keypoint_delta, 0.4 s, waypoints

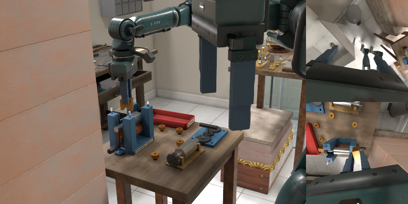R -95 364 1024, 0 100 0, -24 0 -97, 20. L 74 147 399, 0 100 0, -12 0 99, 110. Base. Camera 561, -2 35 94, 100 4 0

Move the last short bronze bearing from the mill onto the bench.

R542573444478499478520499522 L500500500 B500500500
